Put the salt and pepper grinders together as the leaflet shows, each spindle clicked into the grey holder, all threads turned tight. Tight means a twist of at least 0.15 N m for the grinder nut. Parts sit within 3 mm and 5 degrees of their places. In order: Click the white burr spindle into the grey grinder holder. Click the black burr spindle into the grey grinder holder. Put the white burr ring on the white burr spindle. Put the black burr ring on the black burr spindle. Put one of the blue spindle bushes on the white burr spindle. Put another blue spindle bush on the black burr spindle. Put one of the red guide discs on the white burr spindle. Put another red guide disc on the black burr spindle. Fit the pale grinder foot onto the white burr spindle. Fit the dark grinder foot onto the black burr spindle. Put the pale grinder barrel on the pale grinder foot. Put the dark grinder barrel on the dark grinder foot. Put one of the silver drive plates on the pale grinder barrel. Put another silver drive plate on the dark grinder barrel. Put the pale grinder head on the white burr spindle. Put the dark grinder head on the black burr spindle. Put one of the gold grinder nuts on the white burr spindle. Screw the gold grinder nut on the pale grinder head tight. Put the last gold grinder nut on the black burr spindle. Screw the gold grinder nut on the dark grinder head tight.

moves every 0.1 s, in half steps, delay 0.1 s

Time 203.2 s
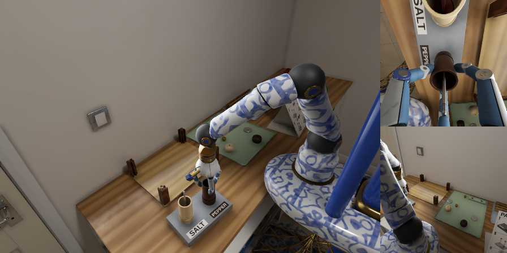C534 R510672396501600500481500598046t500470646i527516646m473516646e576564391

R501500502
R504502502
R504502502
R500502500
hold
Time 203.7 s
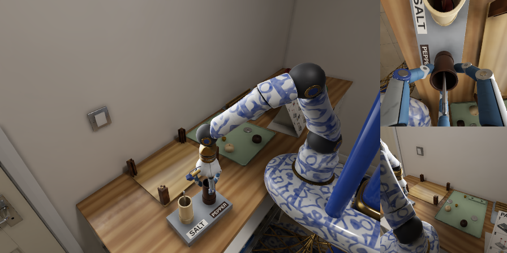C534 R510672396501600500481500598046t500470646i527516646m473516646e576564391

R500504500
R501506502
R501508502
R500508500
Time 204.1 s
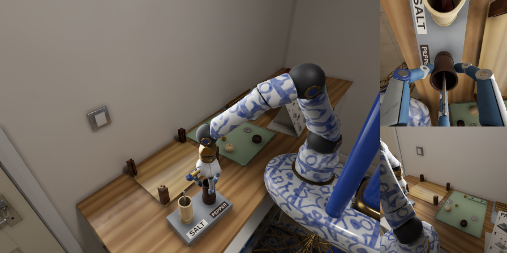C534 R510672396501600500481500598046t500470646i527516646m473516646e576564391

R500498500
hold
hold
hold
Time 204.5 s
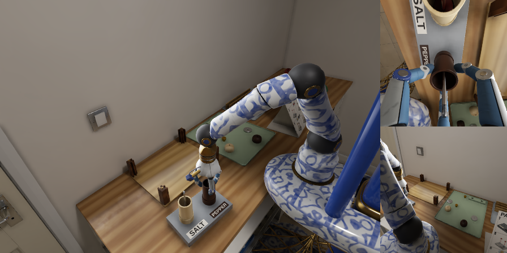C534 R510672396501600500481500598046t500470646i527516646m472516646e576564391

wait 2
R501498502
hold
R502500503
R503502500
hold
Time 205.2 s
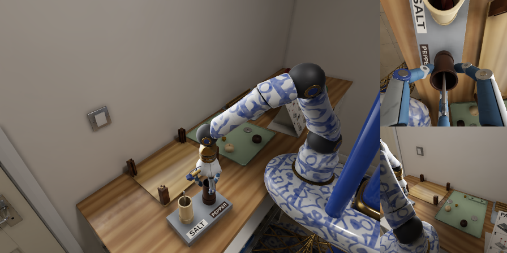C534 R511672396501600500481500598046t500470646i527516646m472516646e576564391

R502502499
R500502500
R498504501
R498504501
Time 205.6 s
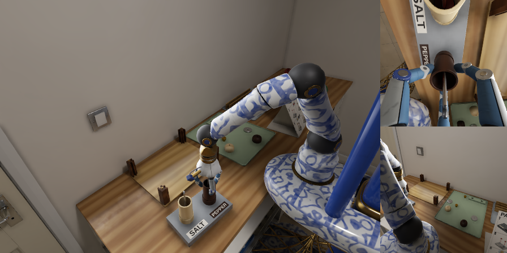C534 R511673396501600500481500598046t500470646i527516646m472516646e576564391

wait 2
Rt500506498i492496497m509495497
Rt500499500i499500500m501500500
Ri501500500m499500500
Rt500499500i501501500m499501500
Rt500498500i502501500m498501500
Rt500497500i502501500m498501500
Rt500493500i505503500m495503500
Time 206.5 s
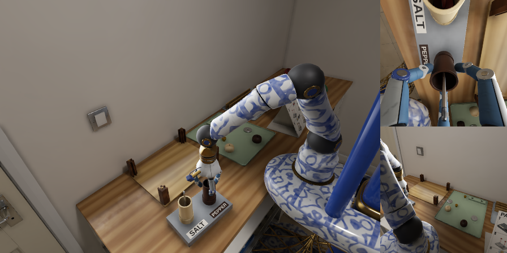C534 R510673396501600500481500598051t500468646i529517646m470517646e576564391

Ri504502500m497502500
hold
hold
hold
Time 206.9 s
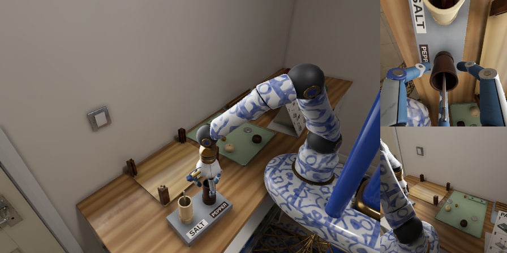C534 R510673396501600500481500598061t500461646i533519646m467519646e576564391

hold
R500466500t500502500i498499500m502498500
R501432502t500507499i492495499m509495498
R506406511t500502500i497498500m503498500
R510400520t500499500i501500500m499501500
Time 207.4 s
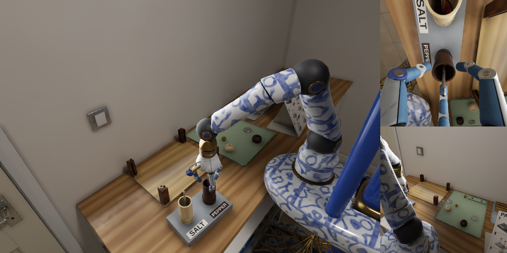C534 R511664397500600500481500598053t500465646i530517646m471517646e579562393

R517408540499498498500i504502501
R527422560
R536446578
R542472591502498499500
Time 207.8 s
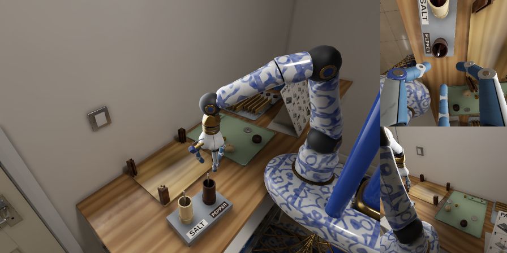C534 R515646406500600499480501598058t500463646i532518647m468518646e589556400

R541494599
R535508604502498499500
R526518603500498500500
R519526603500496500500
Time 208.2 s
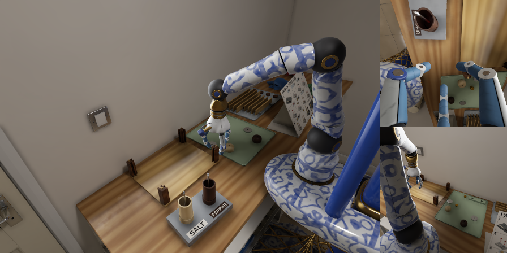C534 R523645427500600499479501598059t500462646i532518647m468519646e595553408

R514532602e466510508
R506536602502498499500
R500540600503498500500
R497542600503498500500
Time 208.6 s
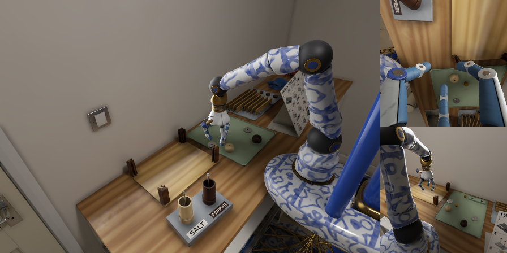C534 R525654451501600499476501597059t500462646i532518647m468519646e585556412

R494544599501498502500
R492548596501496502500
R490552594
R489554593
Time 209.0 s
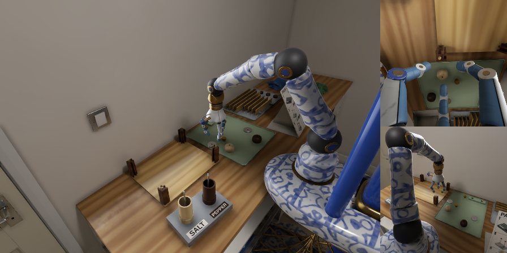C534 R523662469500600499474501597059t500462646i532518647m468519646e575561418

R490558590501498502500
R489564586
R490572577501498502500
R492576566501498502500
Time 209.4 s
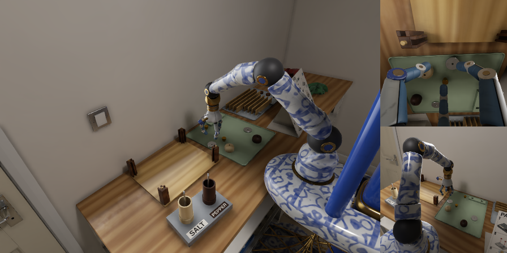C534 R521675487500600499473501596059t500462646i532518647m468519646e564571430

R493572545
R496562525
R497536510e483524508
Re492510496
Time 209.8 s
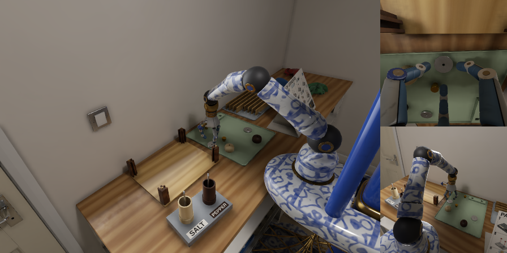C534 R520689496500600499473501596059t500462646i532518647m468519646e557582439

hold
hold
hold
hold
hold
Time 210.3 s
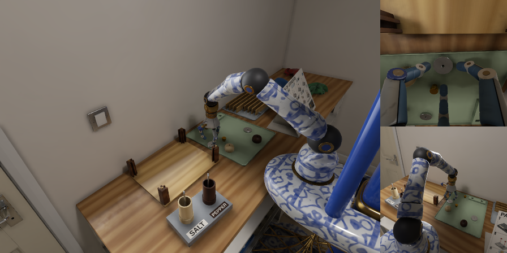C534 R520689496500600500472500596059t500462646i532518647m468519646e556583439

R503520500
R506540501
R504544502
R500534500
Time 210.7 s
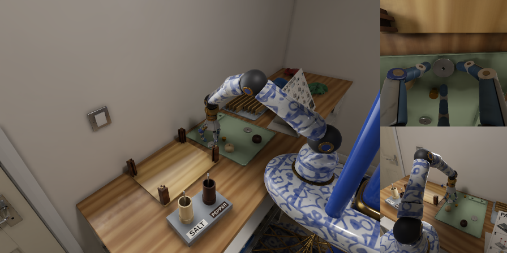C534 R520695496500600500473500596059t500462646i532518647m468519646e555585440

R499518498
hold
hold
hold
hold
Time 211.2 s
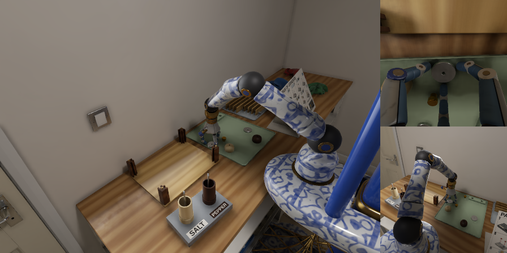C534 R520698496500600500473500596059t500462646i532518647m468519646e554587441

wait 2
R500498500t500504500i496498500m503498500
hold
Rt500504500i496498500m503498500
R500498500t500504500i496498500m503498500
Rt500504500i496498500m503498500
Rt500504500i496497500m503498500
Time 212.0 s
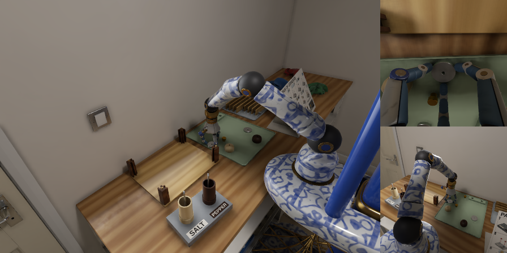C534 R520698496500600500473500596049t500468646i528516647m472516646e554587441

Rt500504500i496497500m503498500
Rt500504501i496497500m503498501
Rt500499501i500500499m500500501
Rt500505498i492496497m507496498
hold
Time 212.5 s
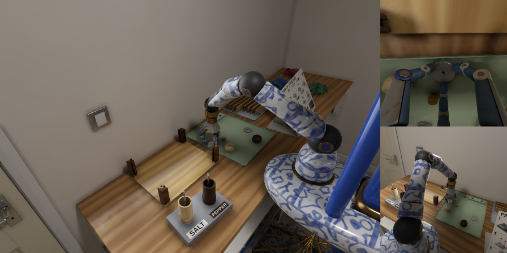C534 R520697496500600500473500596042t500471647i524514646m474515647e554587441

Rt500508498i492495498m508495497
R502502499i493495498m506496498
Rt500504499i492495497m507496497
R502498499t500504499i490494497m508495497
R502472499t500505498i489494496m510495496
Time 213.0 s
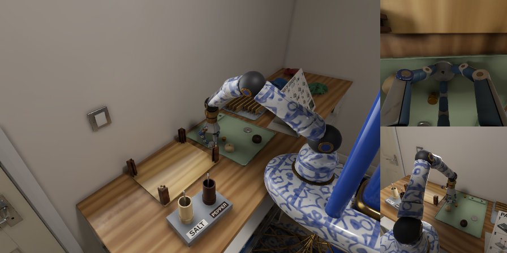C534 R520697496499600500473500596035t500476645i522513646m477513646e554586441

R499440498t500506498i489493495m511494496
R495410486t500508497i488493494m512494495
R491398472t500509497i487492494m513494495
R486398451t500510496i486491493m514493494
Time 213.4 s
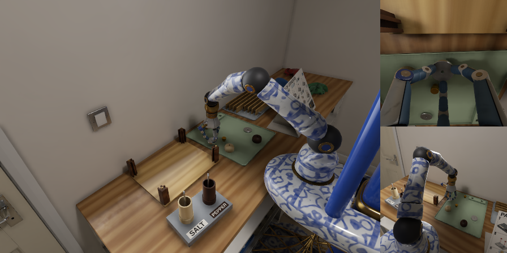C534 R520684494499600500472500596035t500474646i521513646m477512646e559578436

R480410433499502498500t500511496i485490493
R475426416t500512495i484490492m516492493
R472438406t500513494i483489491m517491492
R472446399500502500500t500514494i482488490
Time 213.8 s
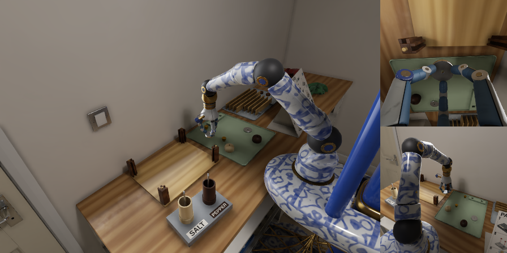C534 R516666479500600500473500596035t500474646i520513646m477512646e566569424

R472448399t500515494i481488490m519490491e524474442
R472450399499502498500t500516493i480487489m520490490
R471454397499504498500i479486488m521489489
R470458395t500517492i479486487m522488488
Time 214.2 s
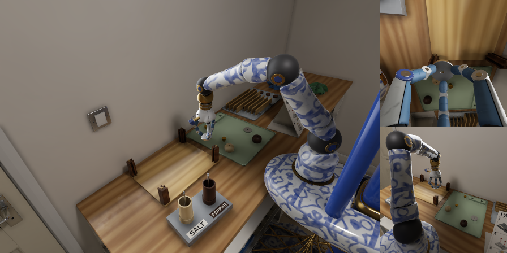C534 R511656461500600500475500597035t500474646i520514646m477512646e570564415

R470462395498502501500t500518492i478485487
R470466393498502501500t500517493i480486488m521489489
R470470393
R469476388500502500500
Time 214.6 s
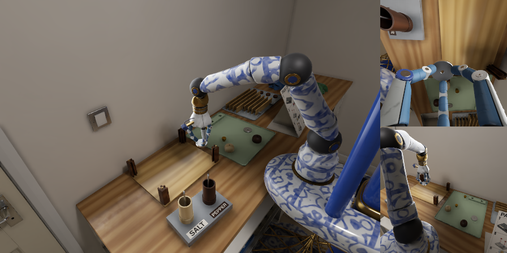C534 R505648439500600500477500597035t500474646i520514646m477512646e575562407

R469480388
R470486390498502501500
R469490391497502500500e489516458
R469496388497502500500
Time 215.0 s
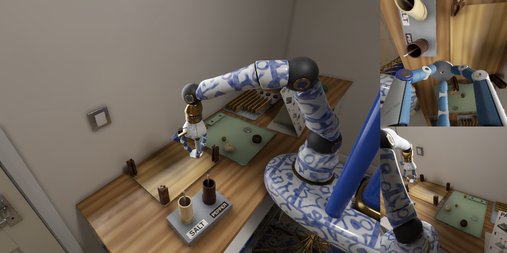C534 R498644413499600500478500598035t500474646i520514646m477512646e575564397

R468502387498502501500
R469508388t500519491i477484486m524487487
R470514393498502501500t500518492i478485487m523488488
R475520406t500517493i480486488m521489489
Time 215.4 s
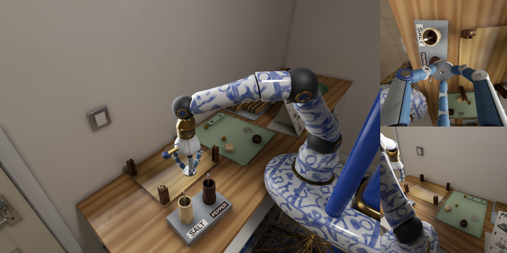C534 R492644392499600500479500598035t500474646i520514646m477512646e572568390

R482520429498502501500t500519491i477484485m524487486
R490512463t500522490i474483483m527486484
R496504488t500517493i480486488m521489489
hold
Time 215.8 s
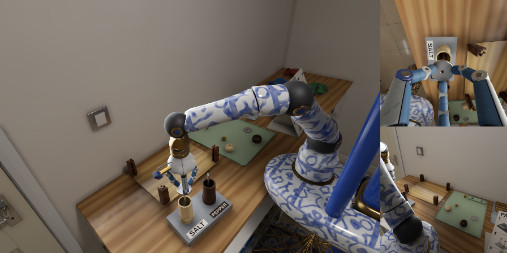C534 R488648377499600500481500598035t500474646i520514646m477512646e568573384

hold
R501500502500500500500
hold
hold
R500498500
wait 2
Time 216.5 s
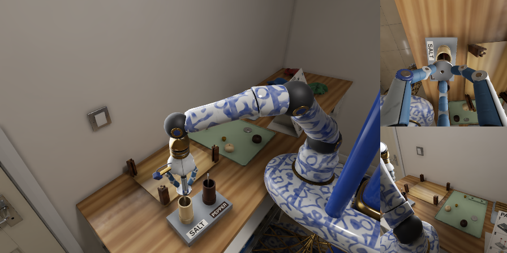C534 R488648377499600499481501598035t500474646i520514646m477512646e568573384

hold
R500504503501500502500
R499508506
R501510504501500502500
R500510503
R500510500
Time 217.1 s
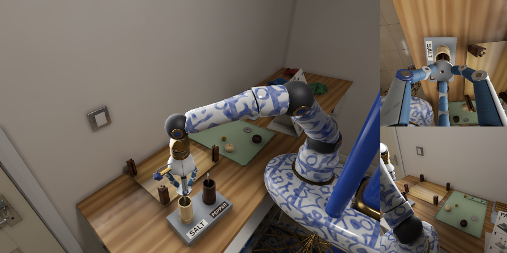C534 R488650378498600500481500598035t500474646i520514646m477512646e568573384

R500510500
R500510500
R500512500
R500512500
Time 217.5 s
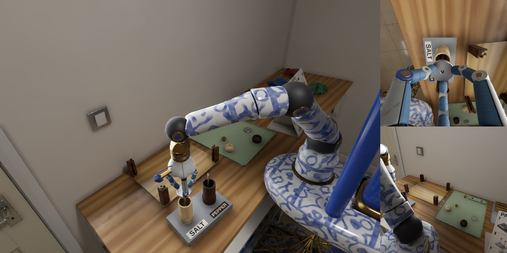C534 R488651377498600500481500598035t500474646i520514646m477512646e568573383

R500510500
R500506500
hold
hold
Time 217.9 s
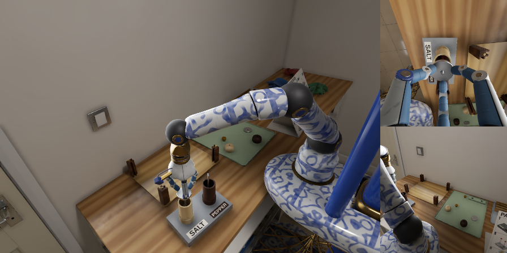C534 R487654377498600500481500598035t500474646i520514646m477512646e567574383

R501522502
R501542502
R500548500
R500540500
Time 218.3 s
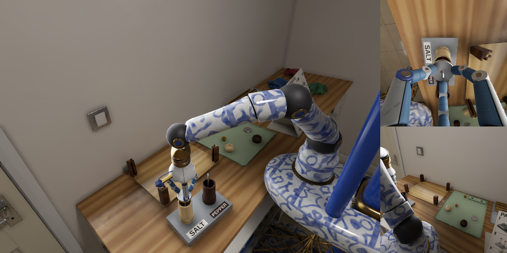C534 R488658377498600500481500598035t500474646i520514646m477512646e566575383

R501524502e497508490
hold
R502500499t500518492i479484487m522489488
Rt500517492i480485488m521489489
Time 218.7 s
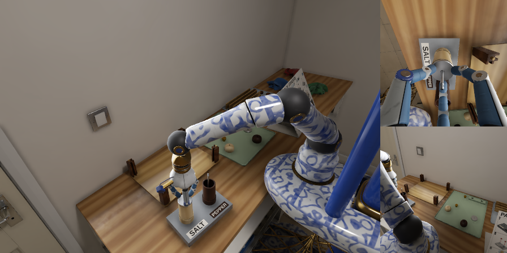C534 R488664377498600500481500598034t500474646i519515646m478512646e565577381

Rt500518492i479484487m522489488
R500500500t500511495i486488492m515493493
Rt500499499i501497498m502500499
Rt500490500i511503500m492506500
Rt500489501i513504501m489507501
Rt500490501i513505501
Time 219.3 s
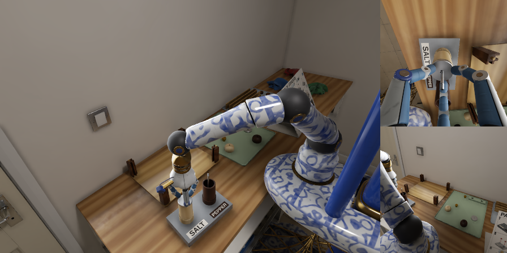C534 R488664377498600500481500598041t500470646i523514645m476514645e565577381

Rt500496501i506503501m495503501
hold
hold
Ri499500500
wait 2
R501462502t500499500i501500500m499500500
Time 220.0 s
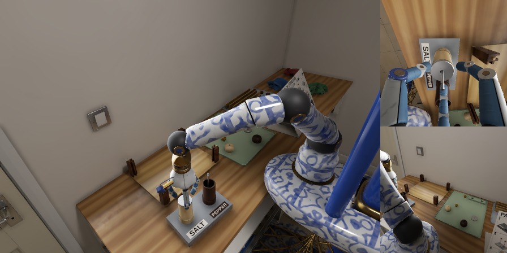C534 R488664377498600500481500598058t500463647i532519647m468518647e565577381

R504428509i501500500
R519420533
R535436561
R549464583
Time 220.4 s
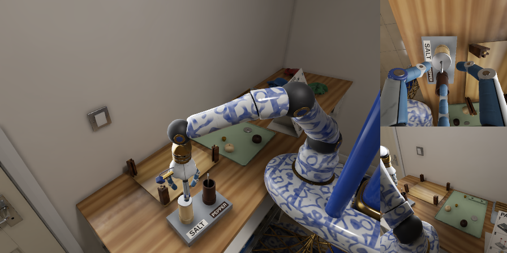C534 R490651382498600500481500598059t500462647i533518647m468518647e571569386

R558488594
R560500597
R560504597
R560504597
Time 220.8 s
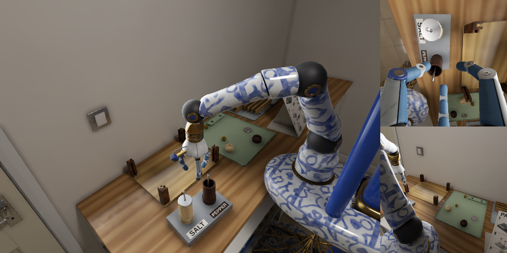C534 R502649401497600500481500598059t500462647i533519647m468518647e581560395

R560504600
R560504600e531480535
R560506597
R559508596
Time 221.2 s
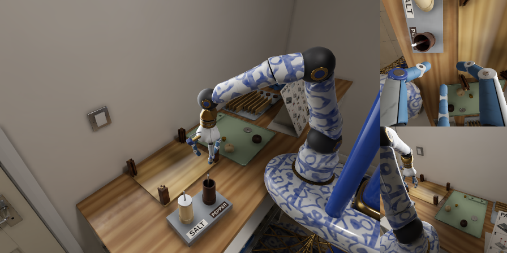C534 R514650422498600499481500598059t500462647i533519647m467518647e588555403

R560512597500500497500
R558514599
R558516599
R559520596
